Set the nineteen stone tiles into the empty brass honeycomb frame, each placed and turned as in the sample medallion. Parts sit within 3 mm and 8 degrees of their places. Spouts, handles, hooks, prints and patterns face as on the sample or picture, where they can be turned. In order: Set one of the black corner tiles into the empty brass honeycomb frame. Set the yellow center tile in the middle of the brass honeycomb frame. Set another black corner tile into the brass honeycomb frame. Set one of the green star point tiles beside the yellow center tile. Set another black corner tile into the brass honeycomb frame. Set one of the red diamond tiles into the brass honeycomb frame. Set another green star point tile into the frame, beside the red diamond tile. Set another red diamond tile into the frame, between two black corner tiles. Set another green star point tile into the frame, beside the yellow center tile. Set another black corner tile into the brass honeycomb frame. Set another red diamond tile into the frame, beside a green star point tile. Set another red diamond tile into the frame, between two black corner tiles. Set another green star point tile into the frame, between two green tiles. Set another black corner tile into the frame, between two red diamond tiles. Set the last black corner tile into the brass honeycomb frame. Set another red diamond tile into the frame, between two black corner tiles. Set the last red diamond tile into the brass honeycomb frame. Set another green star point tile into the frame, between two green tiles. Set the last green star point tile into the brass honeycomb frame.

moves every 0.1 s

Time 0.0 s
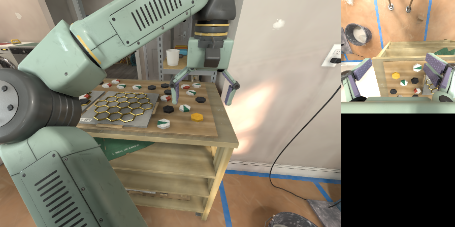C535 R521547330500600500401500514120e450530294 E508535

hold
B503500500
B511501500
B522503500
B534504500
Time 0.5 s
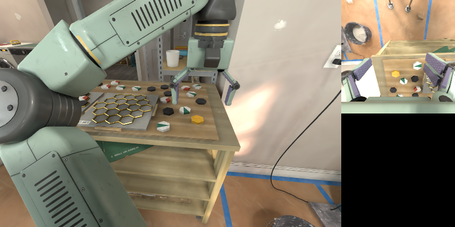C535 R521547330500600500401500514120e450530292 E508535

B543504500
B552505501
B558506501
B563507500
B565507500
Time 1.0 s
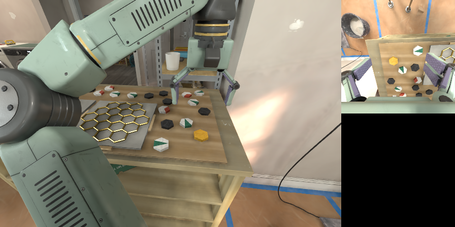C535 R521547330500600500401500514120e450530290 E508535

B567507500
B565507501
B563507501
B557506500
B550506500
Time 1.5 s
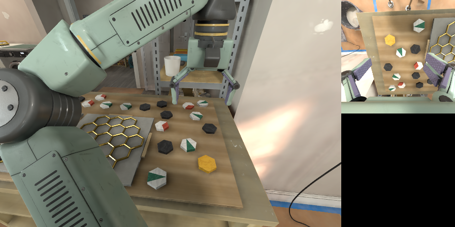C535 R521547330500600499401500514120e450529291 E508535

B542505500
B533504500
B523502500
B512501500
hold
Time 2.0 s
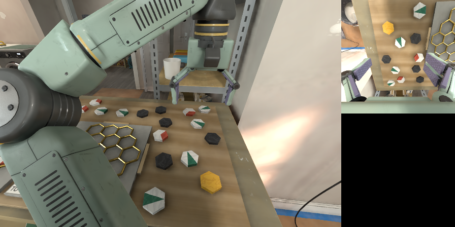C535 R521547330500600499401500514120e450529294 E508535

hold
hold
hold
hold
hold
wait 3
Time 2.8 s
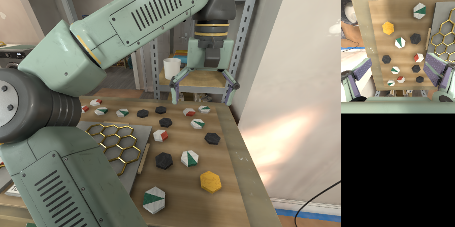C535 R521547330500600500401500514120e450530294 E508535

R503507503500497500460
R506515506500494500460
R510525511500490500460
R514531515500488500460e503514518
R519535519500488500462e507516523
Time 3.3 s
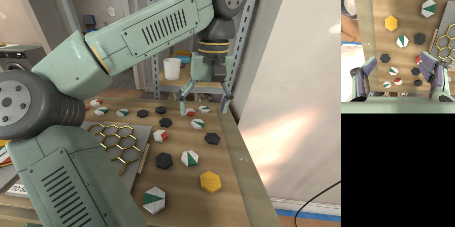C535 R525557334500600499400500501097e451532298 E508535

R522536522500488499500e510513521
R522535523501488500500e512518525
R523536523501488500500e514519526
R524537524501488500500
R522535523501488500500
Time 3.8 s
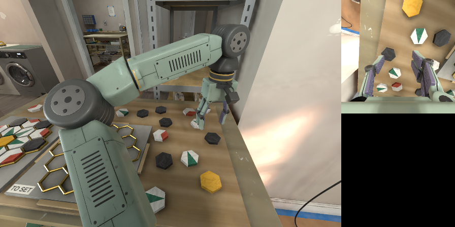C535 R537576346499600499402499478068e458540310 E508535

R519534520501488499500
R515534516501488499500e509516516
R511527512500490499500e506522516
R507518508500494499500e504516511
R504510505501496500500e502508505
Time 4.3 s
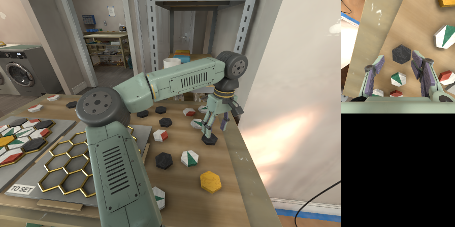C535 R545592354500600499408500461068e463548319 E508535

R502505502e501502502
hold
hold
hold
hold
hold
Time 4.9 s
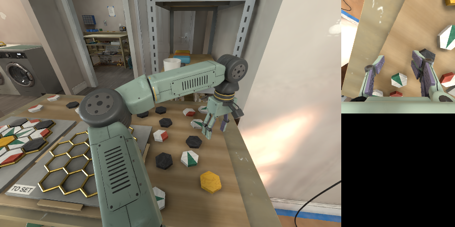C535 R545593355500600500409500459068e464549319 E508535

R500495500
R500488500
R500481500
R500476500500500500540
R500475500500500500540
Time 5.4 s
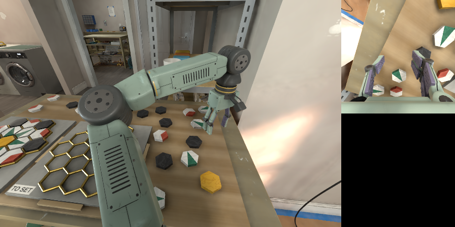C535 R545586355500600500409500459068e465546318 E508535

R500476500500500500540
R500481500500500500540
R501486500500500500540
R500494500500500500540
R500498500500500500539
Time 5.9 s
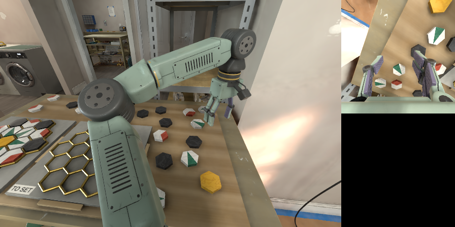C535 R545577355500600500409500459077e467542317 E508535

hold
hold
hold
hold
hold
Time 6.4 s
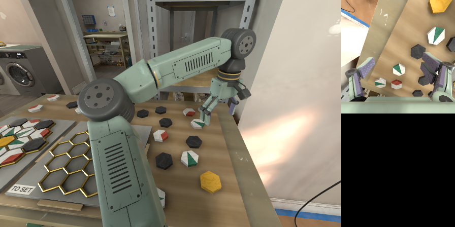C535 R545577355500600500409500459110e467542317 E508535

R495505499500499500460
R488511497500499500460
R477517495500499500460
R469522494499498500462
R467524493499498500500
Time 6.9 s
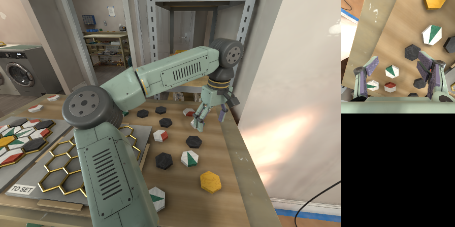C535 R536584353500600500410500457090e458546314 E508535

R470524493500498500500
R476519495500498500500
R484513497
R491508498
R496504499
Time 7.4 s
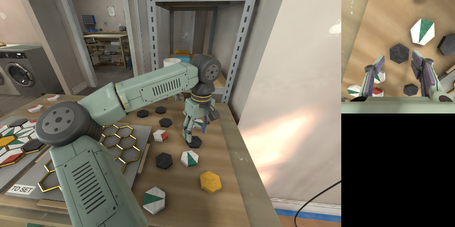C535 R525593350500600500411500455068e447552309 E508535

hold
R500500500
hold
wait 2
R499506500
R499513500
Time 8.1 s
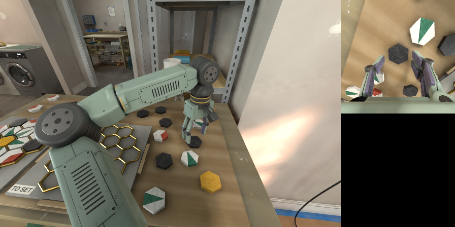C535 R525595350500600500411500455068e447553309 E508535

R499516500
R500515500e498503499
R500511500
R500505500
R500502500
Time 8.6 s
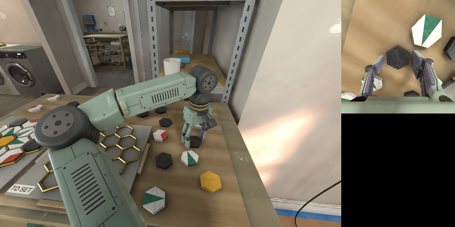C535 R525600350500600500411500455068e446555308 E508535

hold
hold
R500500500500500500486
hold
hold
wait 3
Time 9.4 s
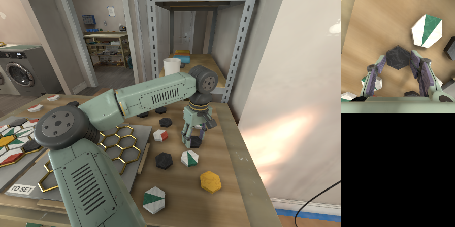C535 R525600350500600500411500455061e446555308 E508535

hold
hold
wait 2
R500496500500500500492
R499491500500499500500
R495486497500498500500
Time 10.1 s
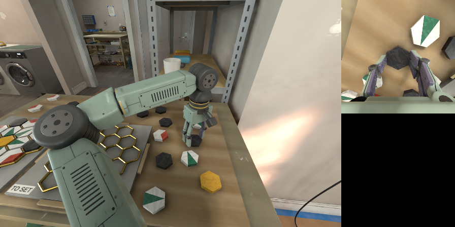C535 R524598350500600500411500454057e446554308 E508535

R488483494500496500500
R478480488500495500500
R470481483500494500500
R462485479500493500500
R456490476499493501500
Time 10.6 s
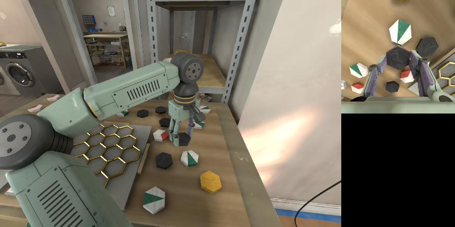C535 R509589342501600501417501445057e437551296 E508535

R454495475499493501500
R453498475499493501500e472506455
R453500475499493500500e476497445
R454500474499493500500e480497443
R454500475500493501500e484503447
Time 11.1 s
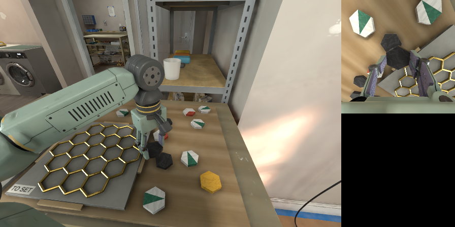C535 R484588327500600500425500434057e423553270 E508535

R454500475500493501500e489498442
R454501475499493500500e493500444
R453502474499493500500e497500443
R453503475499493500500e501500445
R454504475500493501500e503504450
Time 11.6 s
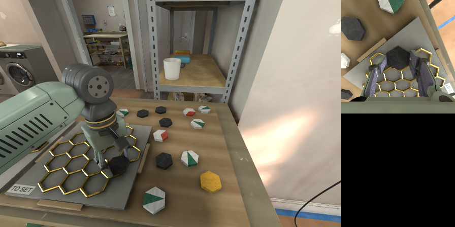C535 R459589313501600500434500425057e420554239 E508535

R461505479500493501500e505503458
R468505483500493501500e505504468
R477504488499495501500e503504480
R485503492500497500500
R492501495500498500500
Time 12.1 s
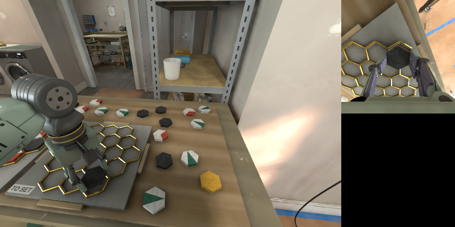C535 R446592306500600500441500419057e422557223 E508535

R496500497
hold
hold
hold
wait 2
R500504500
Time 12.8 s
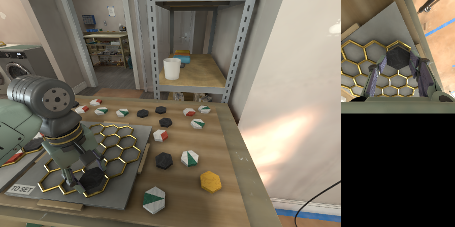C535 R445592305500600500442500419057e422557222 E508535

R501509500
R501511500
R500509500
R500507500
R500505500
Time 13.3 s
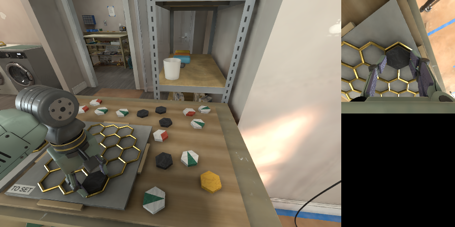C535 R446597305500600500442500419057e421560222 E508535

R500503500
R500501500500500500510
R500500500500500500505
hold
R500500500
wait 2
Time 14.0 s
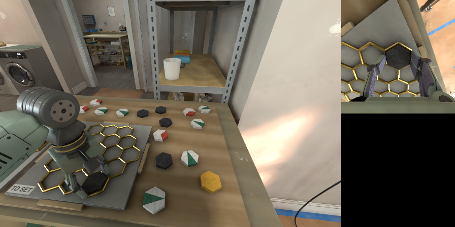C535 R446597305500600500442500419062e421560222 E508535

R500497500
R501493500
R506490500
R513487500500500500506
R523486501500499500500
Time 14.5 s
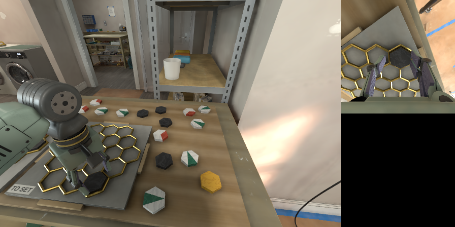C535 R449592306500600500442500419064e422558223 E508535

R532486501e504480510
R542489501500499500500e506476514
R548493501e502483522
R551496502500499499500e498492531
R550499502e498493535
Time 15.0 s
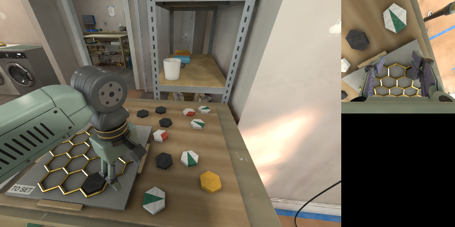C535 R473588307500600500443500418068e423549233 E508535

R550500501500499499500e498496541
R550500501e499499549
R550501502500499499500e503498552
R551501502e508497557
R551502501e512498559
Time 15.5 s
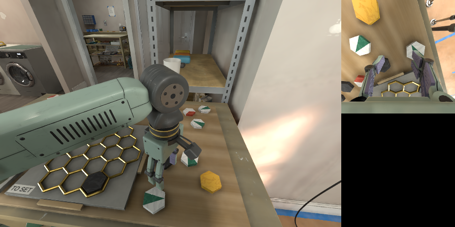C535 R500588308499600500445500417068e424545259 E508535

R550503501500499499500e517496559
R551505502e523496560
R550506502500499499500e527500560
R543507502e526502550
R536507501500499499500e524504542
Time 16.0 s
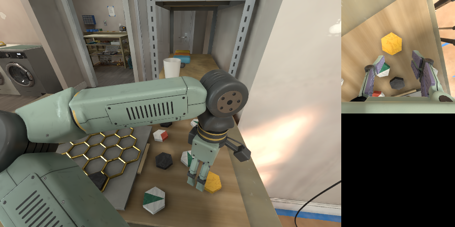C535 R524591308499600500446499416068e437544290 E508535

R525506501500499499500e518506530
R516504501e512507520
R508502501e506504510
R504501500
R502500500
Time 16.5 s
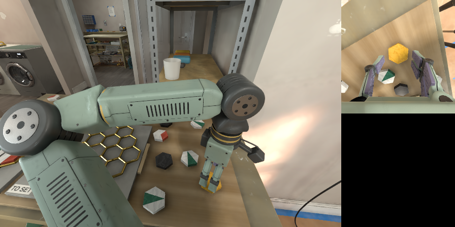C535 R532593309500600500447500415068e443545300 E508535

hold
R500500500
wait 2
R500507500
R500513500500501500500
R500515500
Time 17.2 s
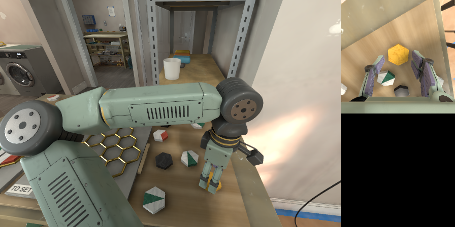C535 R532596309500600500446500416068e443546301 E508535

R500514500
R500510500
R499506500
hold
R500501500
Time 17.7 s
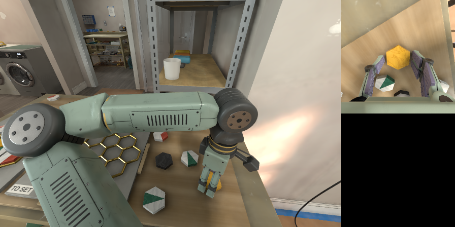C535 R532600309500600500446500416068e442548301 E508535

R500500500500500500486
hold
hold
hold
hold
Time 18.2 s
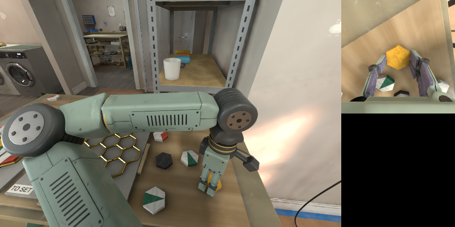C535 R532600309500600500446500416057e442548301 E508535

hold
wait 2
R500496500500500500492
R500492500
R495487501
R487483503
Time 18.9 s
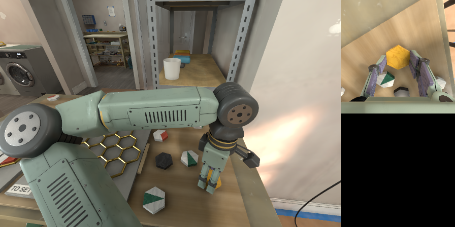C535 R530596309500600500446500416057e442548300 E508535

R476480507500501500500
R466481510
R457486512e472515471
R451490514e471508459
R449495514500501501500e475500451
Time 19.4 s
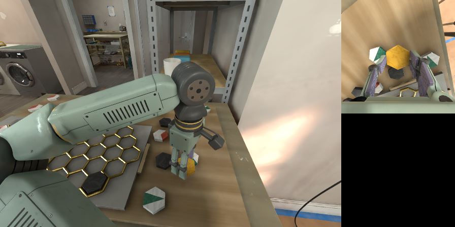C535 R509588315501600500445500417057e429553286 E508535

R448499514e479498450
R449500515e484496452
R449500515e488500459
R448500515500501501500e491499462
R448500515e494499467
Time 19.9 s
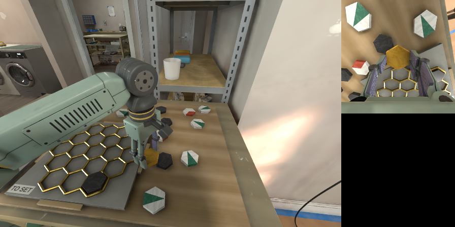C535 R481588322501600499444500417057e421554262 E508535

R448500515501501501504e498494469
R448500514e498498476
R449500515e497505487
R449503515e499501488
R448505515500501501500e501495488
